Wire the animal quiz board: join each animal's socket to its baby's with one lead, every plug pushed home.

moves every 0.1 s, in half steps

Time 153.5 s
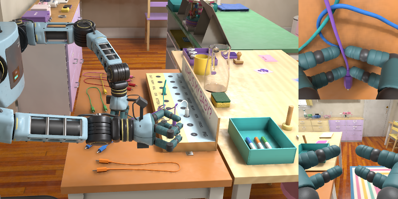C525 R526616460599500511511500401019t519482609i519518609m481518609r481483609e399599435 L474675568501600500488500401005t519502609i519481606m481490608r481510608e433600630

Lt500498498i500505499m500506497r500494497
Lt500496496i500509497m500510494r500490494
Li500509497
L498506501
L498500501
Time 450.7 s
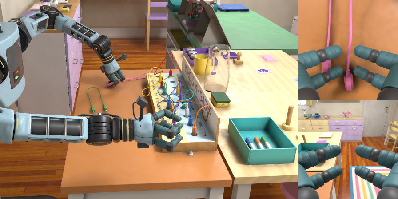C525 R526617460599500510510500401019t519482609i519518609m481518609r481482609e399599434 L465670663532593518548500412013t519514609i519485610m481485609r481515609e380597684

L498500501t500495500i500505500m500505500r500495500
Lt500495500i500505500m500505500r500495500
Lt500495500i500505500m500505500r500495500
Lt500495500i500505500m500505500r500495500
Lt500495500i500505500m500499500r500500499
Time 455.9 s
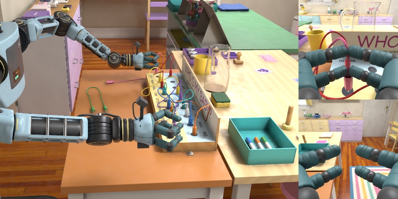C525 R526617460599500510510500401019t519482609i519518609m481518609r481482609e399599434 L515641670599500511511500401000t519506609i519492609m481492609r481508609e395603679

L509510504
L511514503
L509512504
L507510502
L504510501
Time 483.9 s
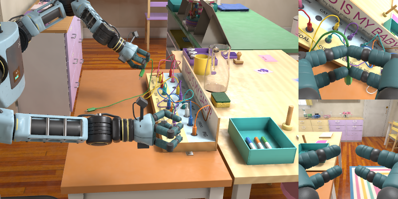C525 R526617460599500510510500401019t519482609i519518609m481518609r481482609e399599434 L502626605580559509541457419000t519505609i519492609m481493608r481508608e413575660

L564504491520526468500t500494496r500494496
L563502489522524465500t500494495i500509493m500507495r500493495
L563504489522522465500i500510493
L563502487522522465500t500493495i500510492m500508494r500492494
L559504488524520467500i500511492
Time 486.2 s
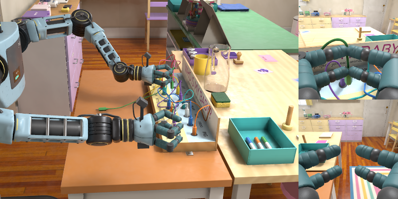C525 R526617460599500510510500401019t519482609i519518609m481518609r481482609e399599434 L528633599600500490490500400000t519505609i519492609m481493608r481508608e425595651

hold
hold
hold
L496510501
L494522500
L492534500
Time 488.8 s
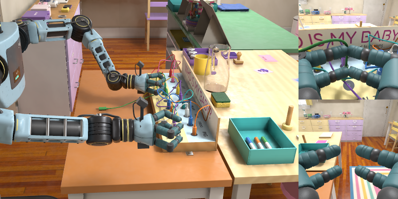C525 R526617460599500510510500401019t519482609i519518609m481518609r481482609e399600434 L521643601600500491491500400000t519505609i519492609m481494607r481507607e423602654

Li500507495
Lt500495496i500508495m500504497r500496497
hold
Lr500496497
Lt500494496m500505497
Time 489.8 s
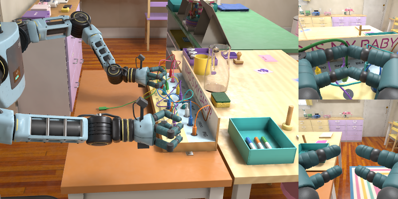C525 R526617460599500510510500401019t519482609i519518609m481518609r481482609e399600434 L521635600600500490490500400000t519504610i519492609m481495607r481506607e422598656

L494442500485524500500m500506496
L490462501476540502500t500493495
L484476502471552508500t500493494i500511492r500494495
L473488499473558515500t500492494i500512491m500507495r500493494e449518557
L464492495476560527500e448518553
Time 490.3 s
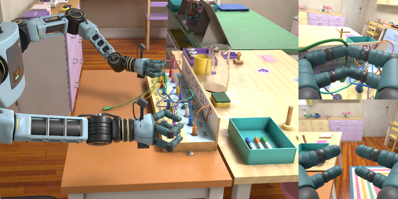C525 R526617460599500510510500401019t519482609i519518609m481518609r481482609e399600434 L519627599592501461462483409000t519504610i519492609m481495607r481506607e415596665

L457498493483556538500
L452500490492548548500
L450500492500536556500
L450496491506526562500
L448494485511516565500
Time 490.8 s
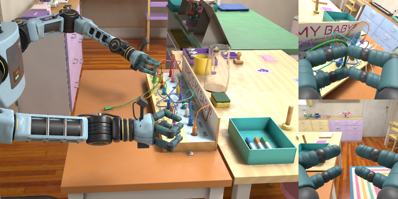C525 R526617460599500510510500401019t519482609i519518609m481518609r481482609e399600434 L510628597574524438447464423000t519504610i519492609m481495607r481506607e407597672

L449492480516508568500
L452494482520498567500
L455494487524488566500
L458494489527480563500
L458494489530472560500
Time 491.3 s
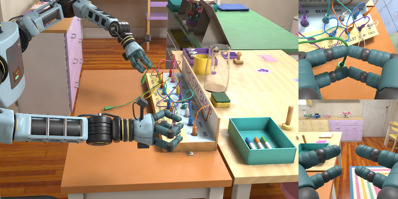C525 R526617460599500510510500401019t519482609i519518609m481518609r481482609e399600434 L500628593553566446471454416000t519504610i519492609m481495607r481506607e408578666

L460498488533466555500
L462504489537462552500e529436424
L468516488538458548500e537454420
L472530489538456542500e541468414
L477546490538452535500e549484410
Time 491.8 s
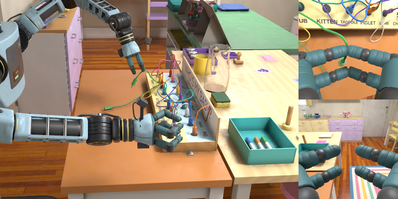C525 R526617460599500510510500401019t519482609i519518609m481518609r481482609e399599434 L492631591536591478510473404000t519504610i519492609m481495607r481506607e414565651

L481564491541450530500e553502405
L486586493540454525500e558528414
L490614494532464518500e559550426
L495624497522476511500e554568453
L501614502e541568475
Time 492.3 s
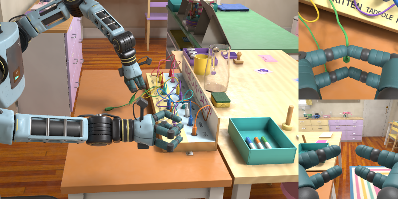C525 R526617460599500510510500401019t519482609i519518609m481518609r481482609e399599434 L490652590523597508538499407000t519504610i519492609m481495607r481506607e424570636

L508594506504494501500
L518576512
L524564512e520556497
L524554512e518556499
L519540509
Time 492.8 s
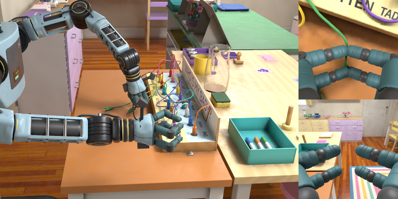C525 R526617460599500510510500401019t519482609i519518609m481518609r481482609e399599434 L494667592522597510540500408000t519504610i519492609m481495607r481506607e430582634

L510522508
hold
hold
hold
hold
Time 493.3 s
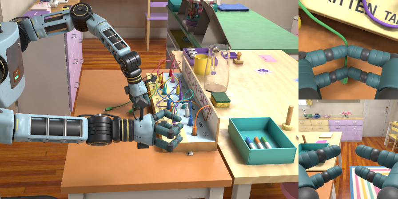C525 R526617460599500510510500401019t519482609i519518609m481518609r481482609e399599434 L495669592522597510539500408000t519504610i519492609m481495607r481506607e430585634

L497500503499498498500r500493495
L495500505499492498500t500497496i500507494m500503497r500497497
L494498510500482500500t500506498i500498497m500494500r500505500
L493498512500474500500t500513500i500491500m500488502r500511502
L494498510500478500500t500513500i500489500r500511502
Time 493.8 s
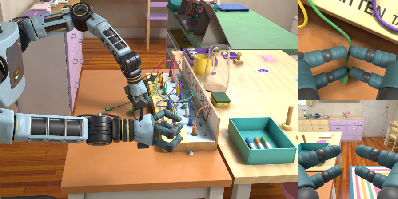C525 R526617460599500510510500401019t519482609i519518609m481518609r481482609e399599434 L495669593522597511546500411002t519509608i519491608m481491607r481509607e430584634

Lm500492502
Lt500503500i500496501
hold
hold
L502502501504510493500
L504504501507520486500e500504506
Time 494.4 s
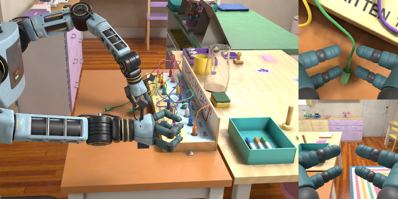C525 R526617460599500510510500401019t519482609i519518609m481518609r481482609e399599434 L495669594523596513549500413019t519518609i519482609m481483609r481518609e430584633

L504506501509526481500e499508513
L504506499509526479500
L500504500506520484500
hold
L498500501
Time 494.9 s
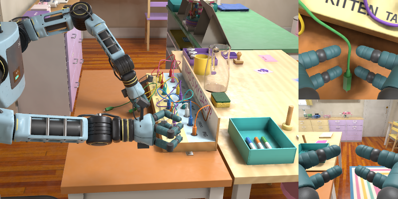C525 R526617460599500510510500401019t519482609i519518609m481518609r481482609e399599434 L496670594535593513536500407019t519518609i519483609m481483609r481518609e430584636

hold
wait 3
L496502501t500495500i500505500m500505500r500495500
hold
L498502501502500499500t500495500i500505500m500505500r500495500
Lt500495500i500505500m500505500r500495500
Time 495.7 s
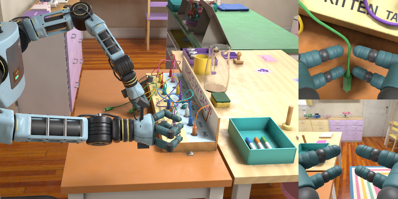C525 R526617460599500510510500401019t519482609i519518609m481518609r481482609e399599434 L496670594535593513536500407010t519513609i519487609m481487609r481513609e430584636

L499498502t500495500i500505500m500505500r500495500
Lt500495500i500505500m500505500r500495500
Lt500495500i500505500m500501500r500497500
Lt500495500i500505500m500499500r500501500
Lt500495499i500506499r500501499
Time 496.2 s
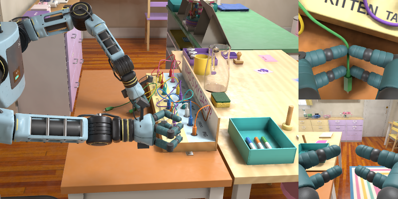C525 R526617460599500510510500401019t519482609i519518609m481518609r481482609e399599434 L496670594536592514536500407000t519508610i519491610m481490610r481510610e430584636

Lt500498498i500504497m500504498r500496498
Lt500495495i500508493m500508495r500492495
Lt500493493i500511490m500511492r500488492
Li500511490m500511492r500489492
L498496501i500510492
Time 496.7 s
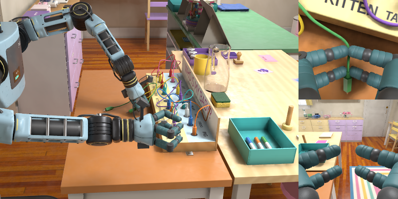C525 R526617460599500510510500401019t519482609i519518609m481518609r481482609e399599434 L496670594536592514536500407000t519506608i519493609m481492609r481508609e430584636

L498490501r500490493
L498480501
L496474501
L496476501
hold
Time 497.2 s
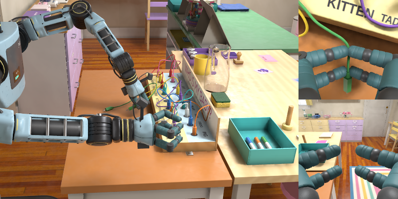C525 R526617460599500510510500401019t519482609i519518609m481518609r481482609e399599434 L496667594536592514536500407000t519506608i519493609m481492609r481508609e429582636

hold
hold
hold
L499456502498504501500
L499414502496512499500
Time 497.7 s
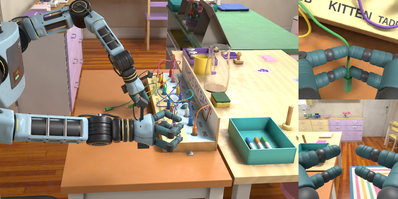C525 R526617460599500510510500401019t519482609i519518609m481518609r481482609e399599434 L496663593536592513535500406000t519506608i519493609m481492609r481508609e429582637

L501388504491522496500
L501394504488534495500
L507408504487540491500
L512420505487542489500
L516430504488542485500
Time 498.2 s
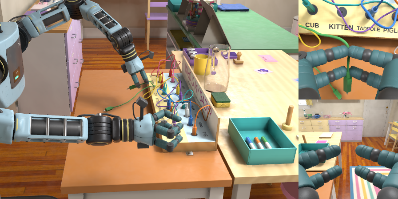C525 R526617460599500510510500401019t519482609i519518609m481518609r481482609e399599434 L498644594542591497512491401000t519506608i519493609m481492609r481508609e422575647

L520436505487542483500
L522444505488540478500
L526450503488540476500
L530458504487538474500
L532464504486536473500
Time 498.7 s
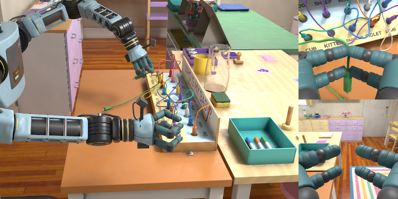C525 R526617460599500510510500401019t519482609i519518609m481518609r481482609e399599434 L503633594551582476481483403000t519506608i519493609m481492609r481508609e417577656

L533472506486534471500
L533476506485532467500
L533482506486530464500
L533488506486528462500
L533494508486524462500
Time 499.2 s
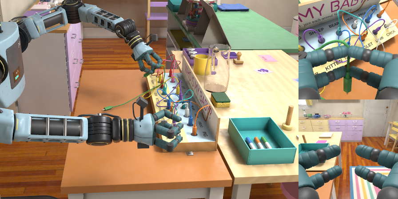C525 R526617460599500510510500401019t519482609i519518609m481518609r481482609e399599434 L510628594560568458459482411000t519506608i519493609m481492609r481508609e415584662

L531498508485520460500
L532502510485516459500
L532502510484514457500
L534504510482508455500
L534502512482504455500
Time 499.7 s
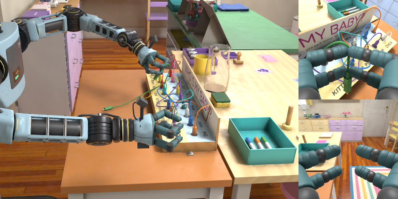C525 R526617460599500510510500401019t519482609i519518609m481518609r481482609e399599434 L518628595570544444444487418000t519506608i519493609m481492609r481508609e414594666

L536504511484496455500e507534496
Re504496501 L533504508484492457500e516496483
L533502506485484459500e529466468
L531500508485478460500e531468463
L531498515489468466500
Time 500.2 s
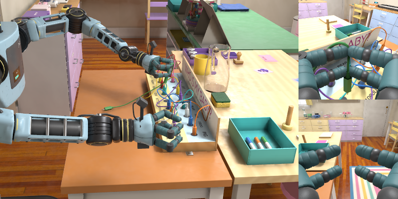C525 R526617460599500510510500401019t519482609i519518609m481518609r481482609e399599434 L525628596583515445446494416000t519506608i519493609m481492609r481508609e417595663

L529500515492462471500
L522502511494458477500
L516504506497456482500
L511506501499454490500e528508459
L506510498503454497500e527510460
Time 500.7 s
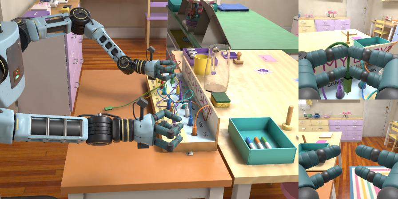C525 R526617460599500510510500401019t519482609i519518609m481518609r481482609e399599434 L531629599596498474474498404000t519506608i519493609m481492609r481508609e423594655

L501520498504460501500
L499528498505470503500
L498536499503482503500
L498538501
L496538501
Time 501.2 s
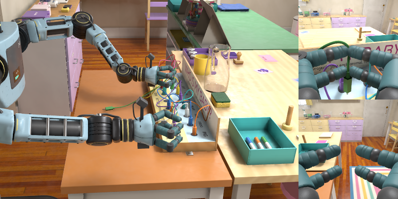C525 R526617460599500510510500401019t519482609i519518609m481518609r481482609e399599434 L531635599600500490490500400000t519506608i519493609m481492609r481508609e426597649

L496532501
L496522501
hold
hold
hold
hold
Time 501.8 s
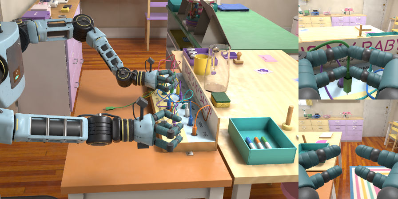C525 R526617460599500510510500401019t519482609i519518609m481518609r481482609e399599434 L531639599600500490490500400000t519506608i519493609m481492609r481508609e427599648

L499512502
L497522503
L495530503
L491528505
L484520508
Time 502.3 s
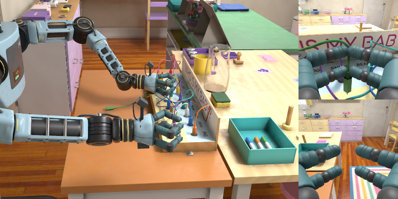C525 R526617460599500510510500401019t519482609i519518609m481518609r481482609e399599434 L531643599600500490490500400000t519506608i519493609m481492609r481508609e427602648

L473512514
L463504518
L456500522
L457500524
L459500523e473508540
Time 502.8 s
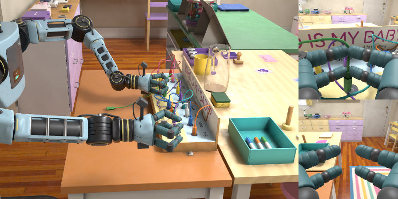C525 R526617460599500510510500401019t519482609i519518609m481518609r481482609e399599434 L524645602600500490490500400000t519506608i519493609m481492609r481508609e424601653

L464498520
L471498516
L484498508
L500498500
L515498488
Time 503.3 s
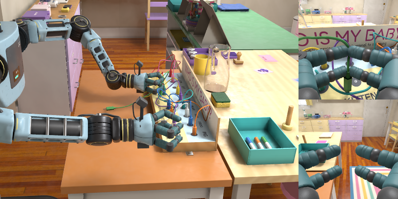C525 R526617460599500510510500401019t519482609i519518609m481518609r481482609e399599434 L520644605600500490490500400000t519506608i519493609m481492609r481508609e421603657

L525496479
L529494476
L527492476
L523492484
L516494490
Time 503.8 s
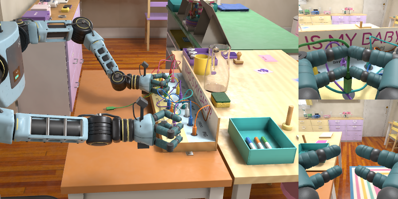C525 R526617460599500510510500401019t519482609i519518609m481518609r481482609e399599434 L526644600600500490490500400000t519506608i519493609m481492609r481508609e425603652

L509496495
hold
hold
hold
L499486502
L499472502
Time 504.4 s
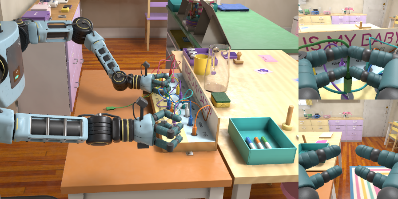C525 R526617460599500510510500401019t519482609i519518609m481518609r481482609e399599434 L527643599600500490490500400000t519506608i519493609m481492609r481508609e425603651

L498460501502500499500
L497456497504500501500
L494462491507500502500
L488472487509500504500
L483484482510500506500
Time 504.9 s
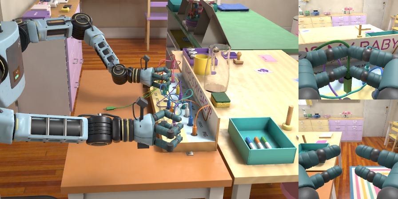C525 R526617460599500510510500401019t519482609i519518609m481518609r481482609e399599434 L526636598600502491491503401000t519506608i519493609m481492609r481508609e425598652

L480496478510500506500
L480512480510500506500
L485526481512500505500
L490536486512500505500
L497542490512500507500
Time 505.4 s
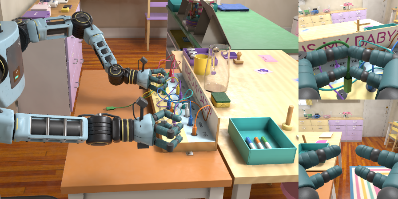C525 R526617460599500510510500401019t519482609i519518609m481518609r481482609e399599434 L523639594599506491490511401000t519506608i519493609m481492609r481508609e426597650

L504538501510500506500
L512528505507500504500
L516516512
L517508516
L515504517
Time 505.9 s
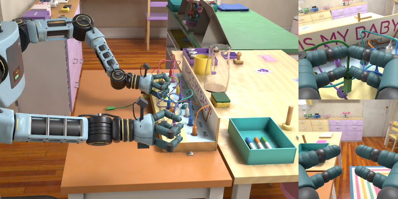C525 R526617460599500510510500401019t519482609i519518609m481518609r481482609e399599434 L526644595599510491490515402000t519506608i519493609m481492609r481508609e427599648

L510500516
L507500511
hold
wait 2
L499500502
L499502502
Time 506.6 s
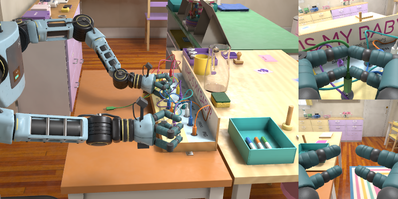C525 R526617460599500510510500401019t519482609i519518609m481518609r481482609e399599434 L528645596599510491490515402000t519506608i519493609m481492609r481508609e427600648

L499504502
L499506502
L501506504
L501508504
L499508504
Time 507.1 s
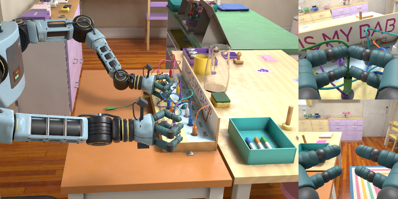C525 R526617460599500510510500401019t519482609i519518609m481518609r481482609e399599434 L528646597599510491490515402000t519506608i519493609m481492609r481508609e427601648

L497508503
hold
hold
hold
L497506503498500499500
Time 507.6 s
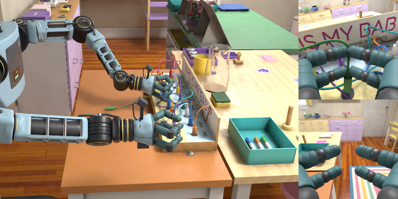C525 R526617460599500510510500401019t519482609i519518609m481518609r481482609e399599434 L528647597599510491490515402000t519506608i519493609m481492609r481508609e427601648

L493508506493500498500
L490508509488500495500
L487508512483500492500
L485510514481500491500
L485514514481502491500
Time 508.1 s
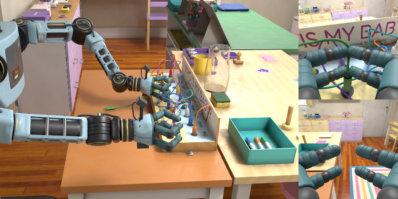C525 R526617460599500510510500401019t519482609i519518609m481518609r481482609e399599434 L526647598599505491491507401000t519506608i519493609m481492609r481508609e426604649

L487516514483502492500
L489516511488500493500
L492518508490500494500
L495522505495500497500
L497526505
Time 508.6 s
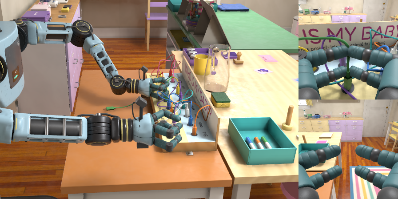C525 R526616460599500510510500401019t519482609i519518609m481518609r481482609e399599435 L525648600600500490490501400000t519506608i519493609m481492609r481508609e425607651

L497528503
hold
hold
hold
hold
L497510503
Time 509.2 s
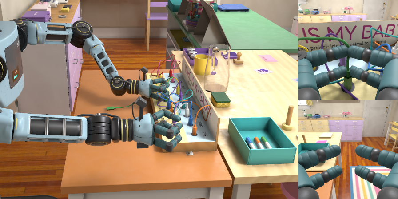C525 R526616460599500510510500401019t519482609i519518609m481518609r481482609e399599435 L525649600600500491491501400000t519506608i519493609m481492609r481508609e425607650

L494500502t500494496
L494498502t500498498i500505496m500506495r500494495
Lt500506500i500496499m500497498r500503498
Lt500511501i500490501m500492500r500509500
Lt500511501i500489500m500491500r500509500
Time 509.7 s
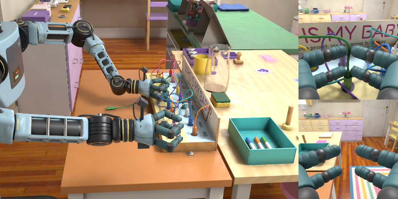C525 R526617460599500510510500401019t519482609i519518609m481518609r481482609e399599434 L525649600600501490490500400009t519513609i519488609m481488609r481513609e425607651

Lt500508500i500491500m500491500r500508500
L499498502t500503500i500496500m500493500r500504500
Lm500495500r500501500
hold
hold
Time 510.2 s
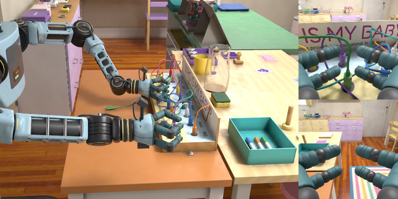C525 R526617460599500510510500401019t519482609i519518609m481518609r481482609e399599434 L525649600600500490490500400020t519518609i519482609m481480609r481518609e425607651

L488498503
L479496506e498492507
L470494512m500500501
L464494520m500501500
L464490528
